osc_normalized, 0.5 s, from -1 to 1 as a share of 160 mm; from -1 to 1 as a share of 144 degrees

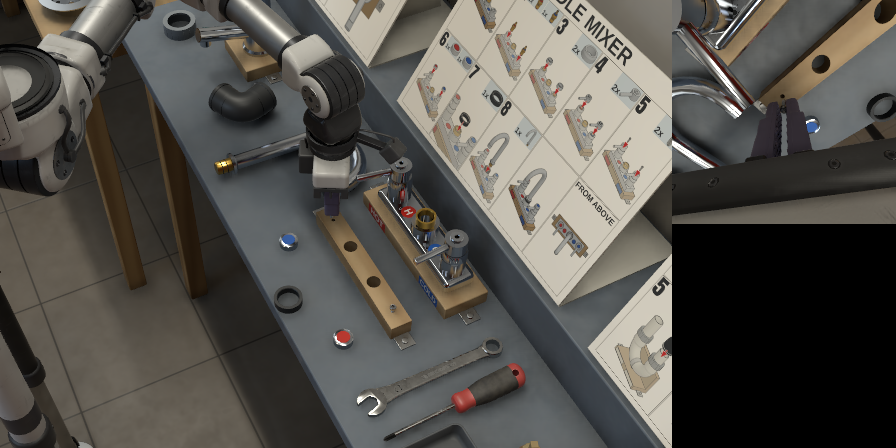R 612 -91 65, 0 0 -100, -48 -88 0, 8. Base. Camera 214 -896 1108, 29 57 -77, 90 -45 0

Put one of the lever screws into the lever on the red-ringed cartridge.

[-0.133, -0.001, 0.233, 0.001, -0.001, 0.301, 1.00, 0.000, 0.000, 0.000]
